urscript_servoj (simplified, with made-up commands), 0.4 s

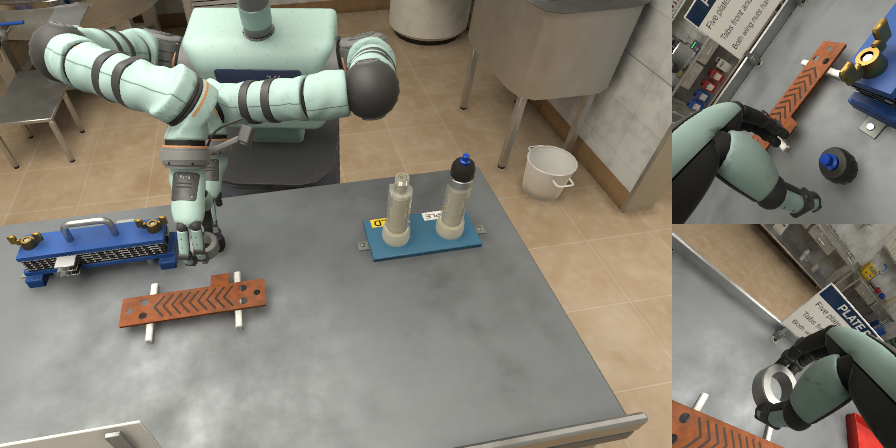R joints 128 38 -89 76 -120 88 -138, 618 3 201, 0 0 -100, 100 0 0, 37, tips 12 14 104, 18 63 105, 4 64 105. L joints 120 33 -84 113 107 -110 147, 448 -44 86, -1 1 -100, -100 -8 1, 62, tips 12 -2 104, 18 -76 106, 4 -76 106. Torso joints 172. Base. Camera 1053 225 711, -69 -5 -72, -6 100 -1
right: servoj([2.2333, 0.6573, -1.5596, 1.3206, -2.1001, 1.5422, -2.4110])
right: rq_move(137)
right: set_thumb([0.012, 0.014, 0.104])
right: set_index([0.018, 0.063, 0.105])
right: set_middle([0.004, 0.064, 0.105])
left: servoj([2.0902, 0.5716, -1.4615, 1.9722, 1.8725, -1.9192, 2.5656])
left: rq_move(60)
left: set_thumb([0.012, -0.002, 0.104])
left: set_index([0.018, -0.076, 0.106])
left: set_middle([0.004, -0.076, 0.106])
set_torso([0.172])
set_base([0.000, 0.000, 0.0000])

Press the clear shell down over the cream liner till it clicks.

right: servoj([2.2333, 0.6587, -1.5590, 1.3225, -2.0998, 1.5417, -2.4104])
right: rq_move(183)
right: set_thumb([0.013, 0.033, 0.100])
right: set_index([0.017, 0.051, 0.103])
right: set_middle([0.003, 0.056, 0.103])
left: servoj([2.0304, 0.5214, -1.4543, 1.9440, 1.7634, -1.8772, 2.4967])
left: set_middle([0.004, -0.077, 0.106])
set_base([0.000, 0.000, -0.0001])
